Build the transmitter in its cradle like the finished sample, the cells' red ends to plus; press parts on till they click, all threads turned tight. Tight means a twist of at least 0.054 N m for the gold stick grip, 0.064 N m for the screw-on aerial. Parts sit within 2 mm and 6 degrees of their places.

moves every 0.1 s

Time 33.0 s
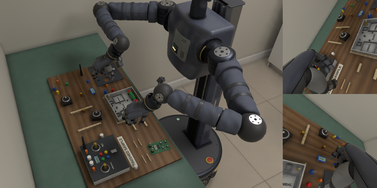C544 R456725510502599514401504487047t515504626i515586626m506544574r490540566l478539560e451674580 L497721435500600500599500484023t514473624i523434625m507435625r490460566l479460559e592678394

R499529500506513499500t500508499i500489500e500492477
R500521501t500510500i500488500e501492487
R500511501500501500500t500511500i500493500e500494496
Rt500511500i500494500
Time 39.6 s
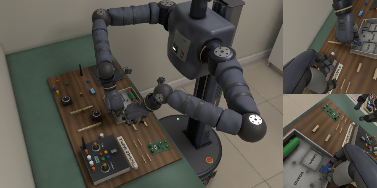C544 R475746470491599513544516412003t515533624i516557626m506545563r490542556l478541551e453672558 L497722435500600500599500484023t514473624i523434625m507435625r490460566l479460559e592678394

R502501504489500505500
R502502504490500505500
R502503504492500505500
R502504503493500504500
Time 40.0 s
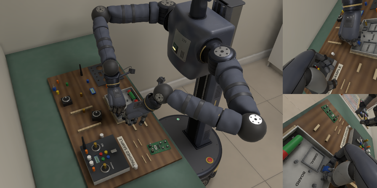C544 R475747472484599499543506410003t515533624i516557626m506545563r490542556l478541551e452672565 L497722435500600500599500484023t514473624i523434625m507435625r490460566l479460559e592678394

hold
R501501501
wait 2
Rt501507498i501493498
Rt501500500i500500501
Rt500498500i500501500
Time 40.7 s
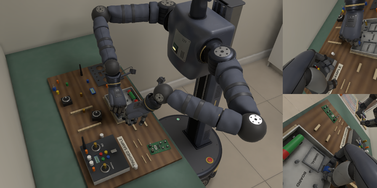C544 R476747472483599497543505410004t515533624i516558626m506545563r490542556l478541551e451672566 L497722435500600500599500484023t514473624i523434625m507435625r490460566l479460559e592678394

R500500500t500497500i500502499
Rt500497500i500503499
hold
Rt501500500i499504500m500500502r500499501l500499501
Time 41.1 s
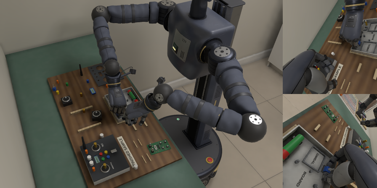C544 R476747472483599497543505410009t515529624i516560625m506545562r490542556l478541551e451672566 L497722435500600500599500484023t514473624i523434625m507435625r490460566l479460559e592678394

Rt500502500r500497503l500499504
Rm500499507r500498506l500499503
Rm500497506l501499506
Rm500499507r500500503
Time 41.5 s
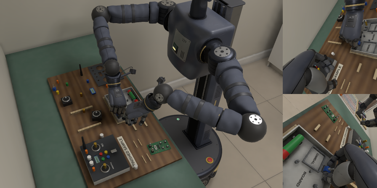C544 R476747472483599497543505410008t515531624i515563625m506544568r490540561l478540555e451672566 L497722435500600500599500484023t514473624i523434625m507435625r490460566l479460559e592678394

Rm500500505r500500502l501499504
R500493500r500500502
R500481500r500500502e500487503
R494476504499501501500m500500501r500500502e500483508
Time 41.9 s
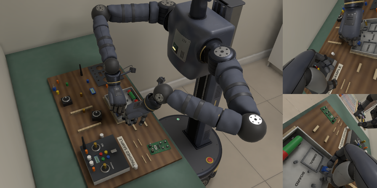C544 R476744472483599497543505410008t515531624i515563625m507543573r490540564l479539559e451670567 L497722435500600500599500484023t514473624i523434625m507435625r490460566l479460559e592678394

R483480510500502502500
R469487516501505503500t500495500i500504500m500500501
R456493522501507504500r500500501
R449497526501508505500
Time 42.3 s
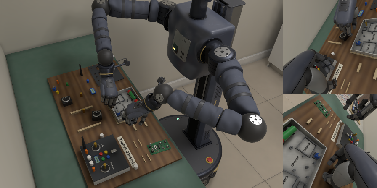C544 R463737478479598499537507407012t515528624i515566625m507543574r490540565l479539559e451666576 L497722435500600500599500484023t514473624i523434625m507435625r490460566l479460559e592678394

R448497527501508506500e501495527
R448497526501508506500e502495522
R448497526502508505500e503496521
R448497526502508505500
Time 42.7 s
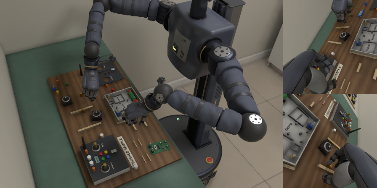C544 R439736490471596504525511404014t515526624i515567625m507543574r490540566l479539559e452664586 L497722435500600500599500484023t514473624i523434625m507435625r490460566l479460559e592678394

R447496526502508506500
R447497527502508506500
R448497526503508505500e501500507
R448497526503508505500e501499505
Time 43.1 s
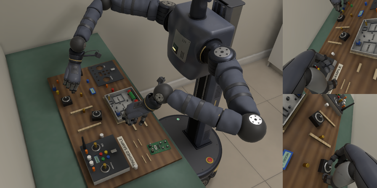C544 R416735501465593511512516402014t515526624i515567625m507543574r490540566l479539559e453665592 L497721436500600500599500484023t514473624i523434625m507435625r490460566l479460559e592678394

R448497526503507506500e500502502
R450498525503507505500e500504500
R455497522502507504500e499502496
R467503516502505504500
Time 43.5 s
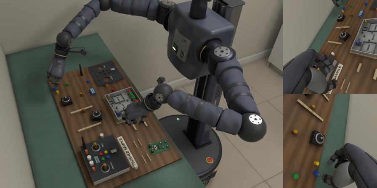C544 R394733512460590518500520402014t515526624i515567625m507543574r490540566l479539559e452666592 L497721435500600500599500484023t514473624i523434625m507435625r490460566l479460559e592678394

R483512508
R495513502
R499506500
hold
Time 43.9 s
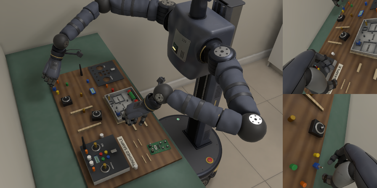C544 R389737514458589520498521402014t515526624i515567625m507543574r490540566l479539559e452669590 L497722435500600500599500484023t514473624i523434625m507435625r490460566l479460559e592678394

hold
R501505499500506500500
R501511499500510500500
R501515499500507500500
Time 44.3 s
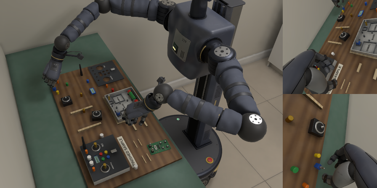C544 R389740514460589523490521403014t515526624i515567625m507543574r490540566l479539559e452669589 L497722435500600500599500484023t514473624i523434625m507435625r490460566l479460559e592678394

R500517500
R500518501
R500516501t500505500i500496500
R500510500i500495500
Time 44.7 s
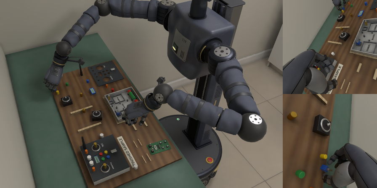C544 R389747515461589524488521403013t515527624i515567625m507543574r490540566l479539559e451672588 L497722435500600500599500484023t514473624i523434625m507435625r490460566l479460559e592678394

Rt500505500i500495500
Rt500505500i500494500
Rt500504500i501495500
Rt500504500i501494500
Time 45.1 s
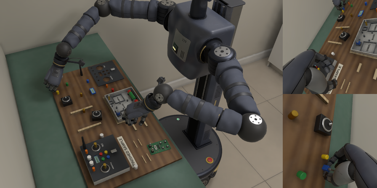C544 R389748514460589524488521403004t515533625i515560626m507543574r490540566l479539559e451673588 L497722435500600500599500484023t514473624i523434625m507435625r490460566l479460559e592678394

Rt500502499i500497499
Rt501508497i501492497m500500498r500501499l500500499
Rt501513495i502487495m500500497r500500497l500500497
Rt501514495i502486495m500500497l501500497
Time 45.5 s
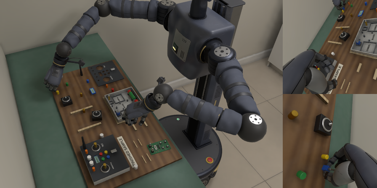C544 R389748514460589524488521403002t515534624i516559625m507544573r490540565l479539558e451673588 L497722435500600500599500484023t514473624i523434625m507435625r490460566l479460559e592678394

Rm500500497r500500497
Rt502513496m500500497r500500497l501501497
Rm500500497
Rm500500497r500500497
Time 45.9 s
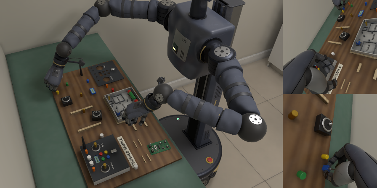C544 R389748514460589524488521403002t515535624i516559625m507544569r490540561l479540555e451673588 L497722435500600500599500484023t514473624i523434625m507435625r490460566l479460559e592678394

R501498500m500500497r500500497l500500498
R502487500e501491503
R505474499500499500500m500500497r500501498l500501498e501485505
R519470494500496500500e503480510
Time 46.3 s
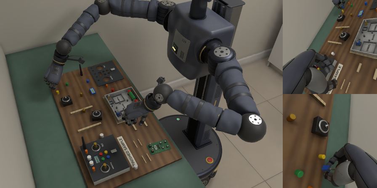C544 R390743514460589524489521403002t515535624i516559625m507544566r491540558l479540552e452669589 L497722435500600500599500484023t514473624i523434625m507435625r490460566l479460559e592678394

R536474490500492500500
R549485487500490500500m500501498r499501499l500501499
R556495484500488500500
R558500483500487500500
